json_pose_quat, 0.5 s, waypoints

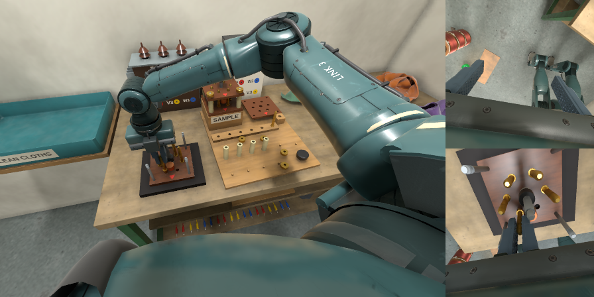R 485 -54 92, 0 0 -100, -28 -96 0, 9. L 332 365 313, 0 0 -100, 0 -100 0, 110. Base. Head -30 48. Camera 98 -39 512, 58 -34 -74, -50 -87 0
{"right": {"position": [0.485, -0.054, 0.092], "rotation": [0.001, -0.990, 0.144, 0.002], "gripper": 0.009}, "left": {"position": [0.332, 0.365, 0.313], "rotation": [0.000, 1.000, 0.001, 0.001], "gripper": 0.110}, "base": [0.000, 0.000, 0.000], "head": [-0.522, 0.832]}

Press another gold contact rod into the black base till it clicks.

{"right": {"position": [0.484, -0.054, 0.066], "gripper": 0.000}}
